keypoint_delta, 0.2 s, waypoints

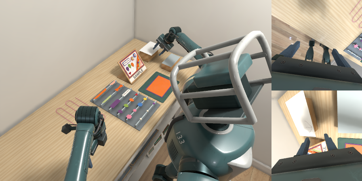R 172 800 1183, -41 87 28, 71 50 -50, 50. L -132 691 363, 0 100 0, 29 0 96, 110. Base. Camera 920, 2 71 70, 100 -2 0

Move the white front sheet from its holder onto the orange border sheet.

R499501500500499501500500502 L500500500 B500500500
